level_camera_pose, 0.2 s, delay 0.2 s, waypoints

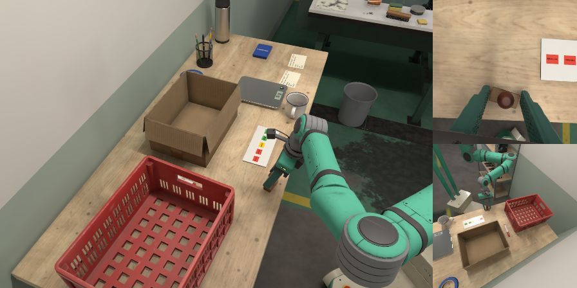R 177 905 706, -27 95 14, 45 0 89, 53. Camera 953, 0 72 69, 100 0 0
R544726427473595514545500589053

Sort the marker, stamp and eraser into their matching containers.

R544727427473595514546500589013
